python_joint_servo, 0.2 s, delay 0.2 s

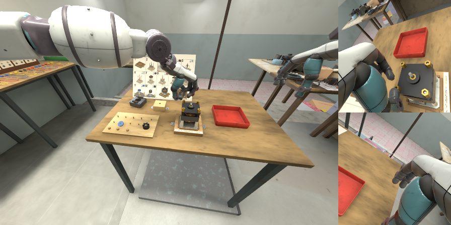R joints -12 105 64 108 83 -71 37, 727 -449 219, -1 0 -100, 100 -5 -1, 90, tips 22 3 153, 34 113 155, 9 113 154. L joints 147 37 -104 106 99 -47 11, 733 -30 142, 0 0 -100, -53 85 0, 10, tips 24 -36 133, 26 -80 135, 8 -54 92. Torso joints 276. Base. Head 4 38. Camera 266 7 417, 79 6 -61, 7 -100 0
right.servo_j([-0.213, 1.834, 1.117, 1.889, 1.445, -1.232, 0.645])
right.gripper.move(0.090)
right.move_thumb(0.022, 0.003, 0.153)
right.move_index(0.034, 0.113, 0.155)
right.move_middle(0.009, 0.113, 0.154)
left.servo_j([2.574, 0.640, -1.824, 1.850, 1.729, -0.827, 0.200])
left.gripper.move(0.010)
left.move_thumb(0.024, -0.036, 0.133)
left.move_index(0.026, -0.080, 0.135)
left.move_middle(0.008, -0.054, 0.092)
torso.move(0.276)
base.move(0.000, 0.000, 0.000)
head.move(0.075, 0.661)

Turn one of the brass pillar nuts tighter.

right.servo_j([-0.216, 1.835, 1.115, 1.888, 1.443, -1.228, 0.646])
right.move_index(0.034, 0.114, 0.155)
left.servo_j([2.643, 0.576, -1.802, 1.995, 1.389, -1.023, 0.980])
left.gripper.move(0.009)
left.move_thumb(0.025, -0.037, 0.133)
torso.move(0.278)
